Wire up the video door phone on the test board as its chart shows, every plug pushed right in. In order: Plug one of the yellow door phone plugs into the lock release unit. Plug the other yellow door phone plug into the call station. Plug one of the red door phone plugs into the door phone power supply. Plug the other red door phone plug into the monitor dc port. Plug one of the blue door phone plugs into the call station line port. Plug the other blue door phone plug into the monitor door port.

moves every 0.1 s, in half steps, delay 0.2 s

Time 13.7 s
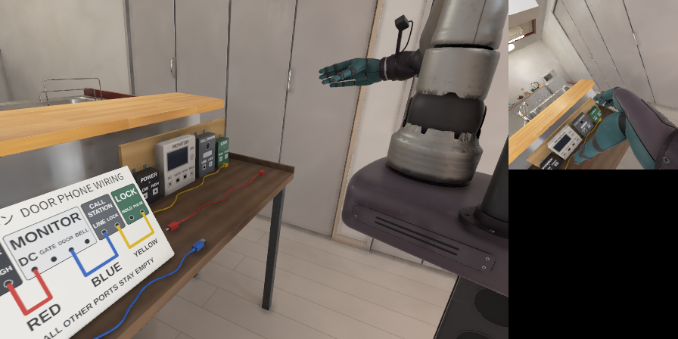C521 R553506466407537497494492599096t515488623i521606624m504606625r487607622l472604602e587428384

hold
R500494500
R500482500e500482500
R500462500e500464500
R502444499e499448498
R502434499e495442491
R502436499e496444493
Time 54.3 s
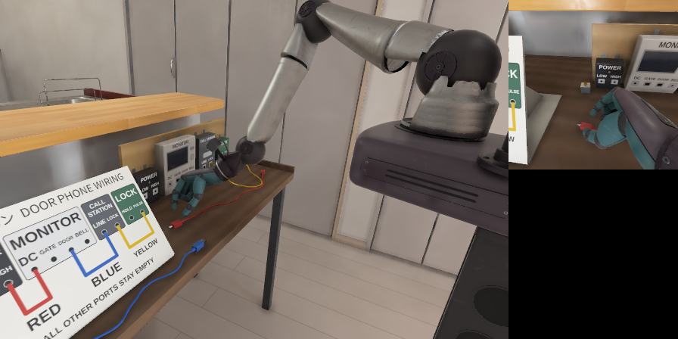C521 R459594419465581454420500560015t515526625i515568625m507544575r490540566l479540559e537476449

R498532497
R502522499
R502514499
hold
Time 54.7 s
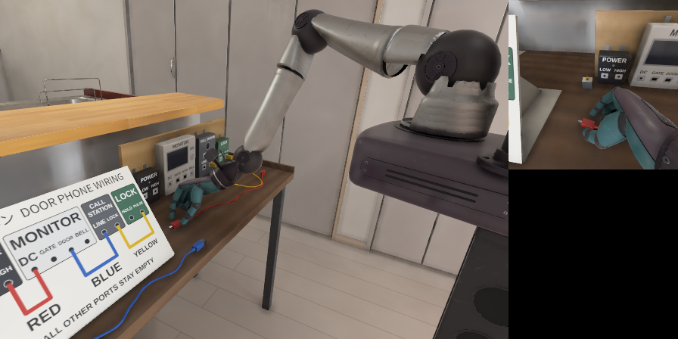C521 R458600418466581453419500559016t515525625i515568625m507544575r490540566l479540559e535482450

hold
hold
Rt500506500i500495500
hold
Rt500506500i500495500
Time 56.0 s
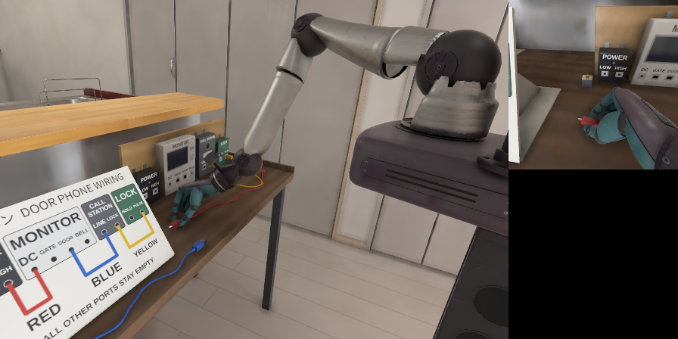C521 R458601418466581453419500559003t516534625i516560625m507544573r490540564l479540558e535483450

R501480502t500505498m500500497r500500497l500500498
R501466502500502500500m500500497l500501498
R502452503500510500500i501494499m500500497r500501498
R501448506500520500500
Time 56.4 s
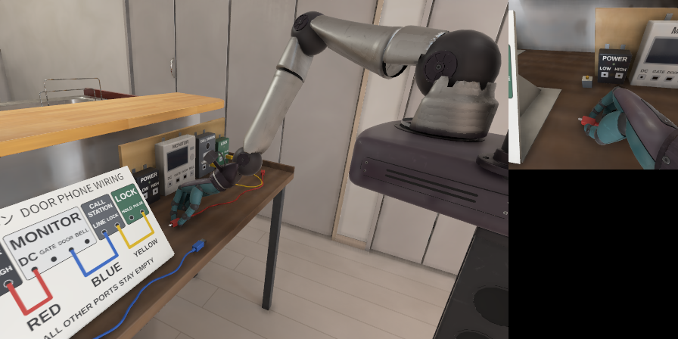C521 R458598419465581453420500560003t516534624i516560625m507544569r490540560l478540555e535480449

R498452513500530500500
R498462517500538500500
R497474520500542500500t501506499
R497480520500546500500
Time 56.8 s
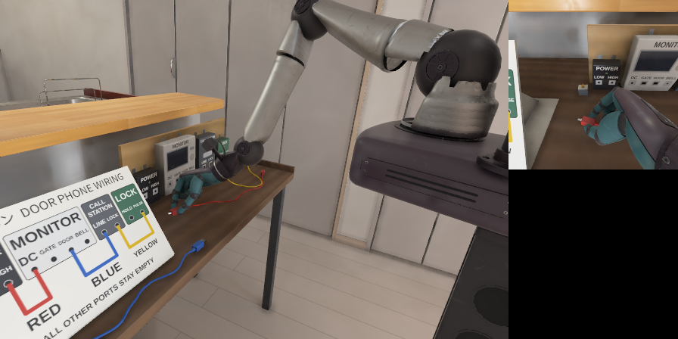C521 R458591421459581458429500570003t516534624i516560626m507544567r490541560l478541554e532471445

R497486520500546500500t501508498i501493498m500500499r500501499l500500499
R497488520500548500500t501509497i501492497m500500498r500501498l500500498
R497490520500548500500t501510497i501490497m500500497l500501498
R496492521502548499500t501511497i501489496r499501498l500501498
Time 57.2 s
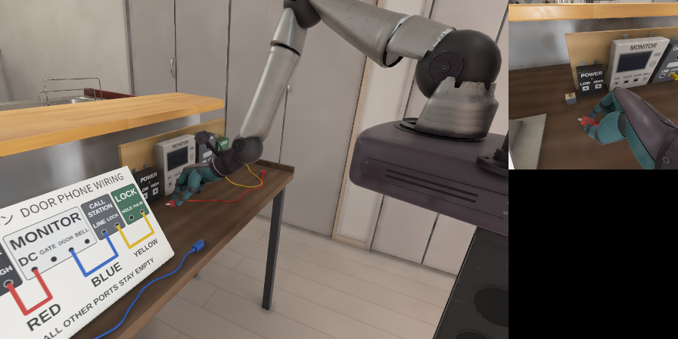C521 R456588425449581472452501588003t516534624i516560626m507544566r490542558l478541553e526467438

R496494521502548499500t501512497i502488496m500501498r499501498
R496496521502548499500t501510497i502489496
R496498521500548500500t501512496i502489496m500501499
R496500521500548500500
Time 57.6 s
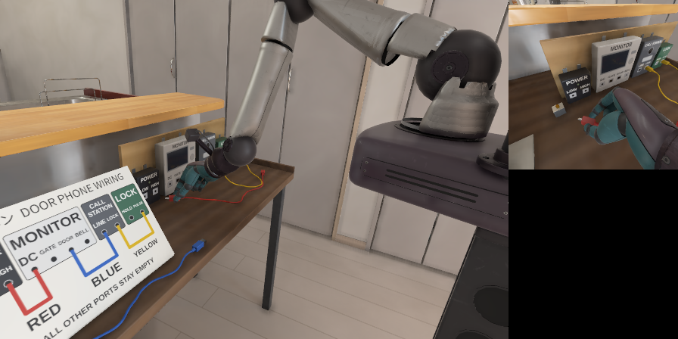C521 R455587428444581485475500597003t516534625i516559625m507545564r490543557l478542551e521466431

R496500521500548500500t501510497i501490497
R495502519500548500500t501508498i501491498
R493504520500548500500t501505499i501494499m500499500
R491508521500548500500i501494498m500499502r500499501l501499501
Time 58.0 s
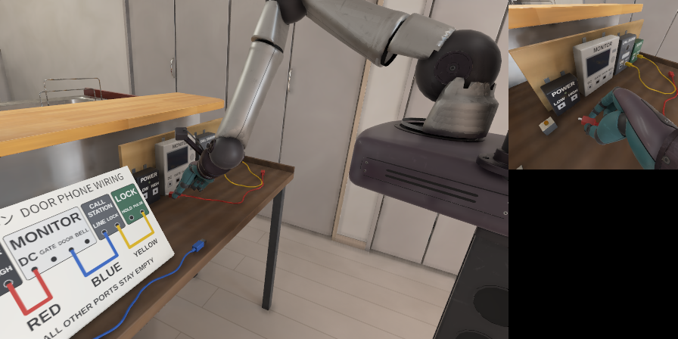C521 R454587433442581501502500600003t516535624i516560626m507546563r490543556l478542551e516467426

R486508524500548500500r500499502l501499502
R479512528502546499500m499500502
R468516529500542500500t500506498m499500502
R462518530500532500500
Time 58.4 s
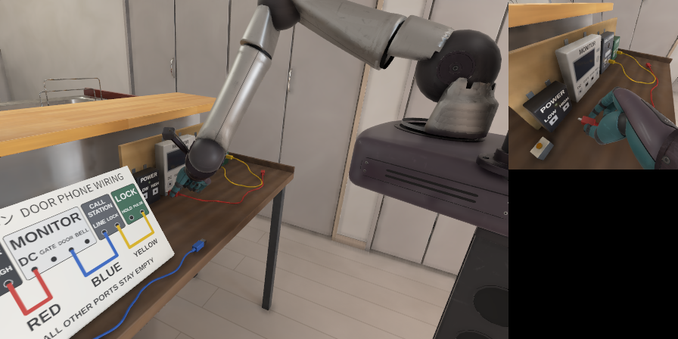C521 R451589438445581518532500595003t516534625i516560625m506544565r490542558l478541553e512472423

R458518528500520500500
R463516523500510500500
R472510516
R484506509
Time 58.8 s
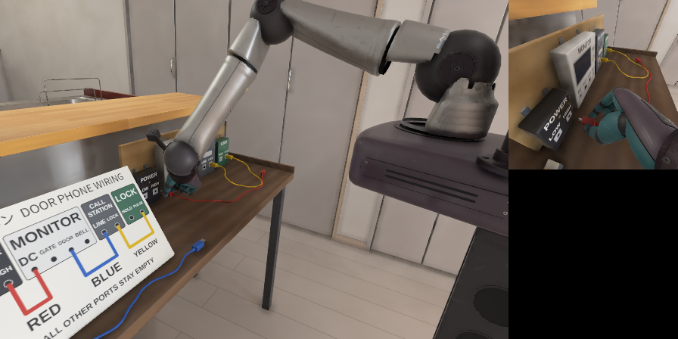C521 R445593442448581525543500590003t516534624i516560625m506544566r490542558l478541553e509480421

R493502504
hold
hold
hold
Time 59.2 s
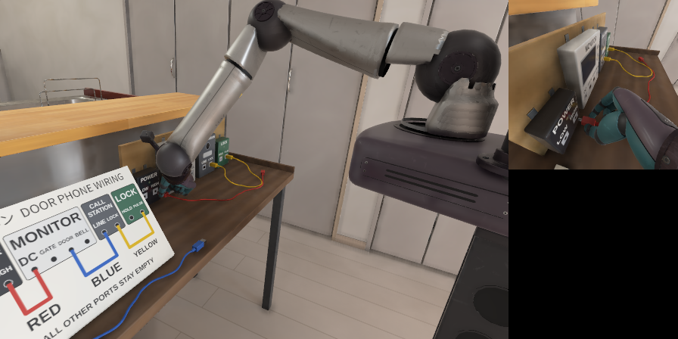C521 R443593443448581525543500590003t516534624i516560625m506544566r490542558l478541553e509482421

R500498504
R497498506
R495498507
R494498506
R496498505
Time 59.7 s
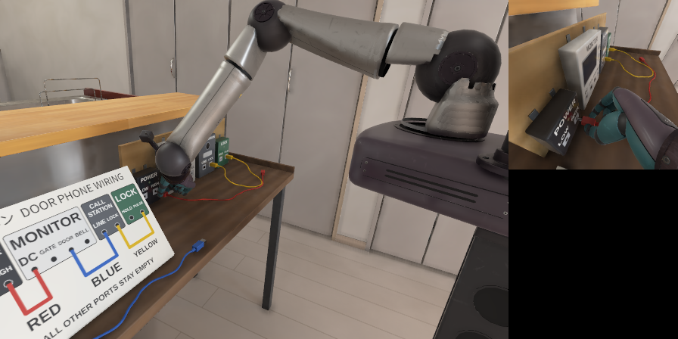C521 R442593444448581525543500590003t515534624i516560625m506544566r490542558l478541553e509482421

R496498505t502505499r500500501
hold
hold
Rt503507498i501493498
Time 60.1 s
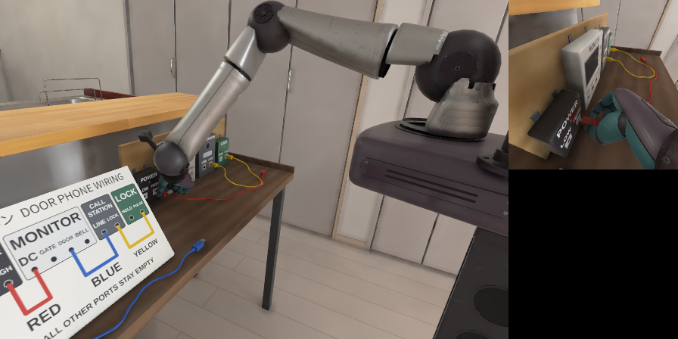C521 R441593445448581525543500590003t515534624i516560625m506544566r490542559l478541553e509483421

Rt502508498i501492498m500500499r500500499
R500498500t502509497i501491497m500500498r500501498l500501499
Rt502510497i501490497l500501498
R498498501t503518494i503482493l500500499
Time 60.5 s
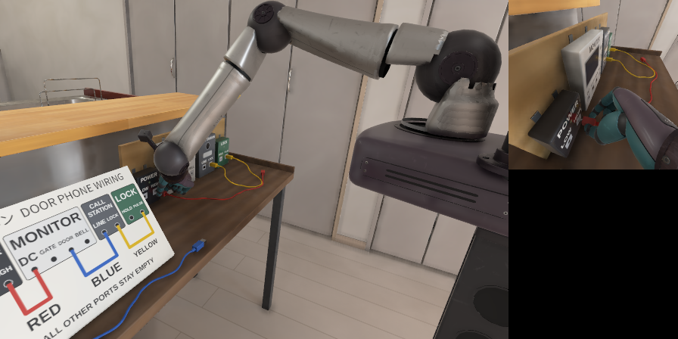C521 R441593445448581525543500590003t515534624i516560625m506544565r490542558l478541553e509483421

R497498499t504527489i505473488
R495498498t505530487i506471486m500500499r500500499
R493498499l500501499
R490498499m500501499
R490498499i506471485
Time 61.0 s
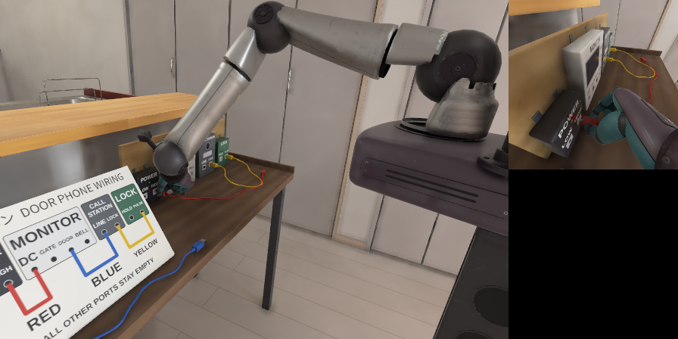C521 R441593445448582525543500590001t515536624i516559625m506544564r490543557l478541552e509483421

R490496499m500500499r500501499
R488498500
R488498500
R487498501
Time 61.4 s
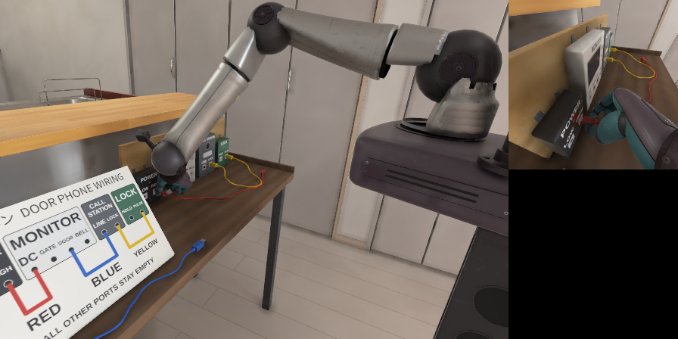C521 R440593445448582525543500590001t515536624i516559625m506545563r490543556l478542551e508483421

R486498499
R486498499
R484498500
R484498500
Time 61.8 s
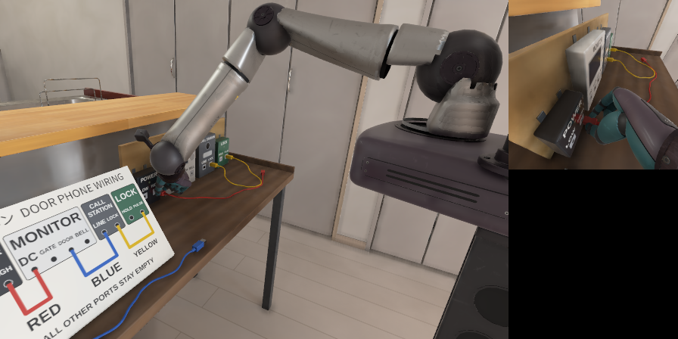C521 R439593445448582525544500590001t514537624i516560625m506545563r490543556l478542551e508484421

R482498501t508527488
R482498501
hold
R487496498
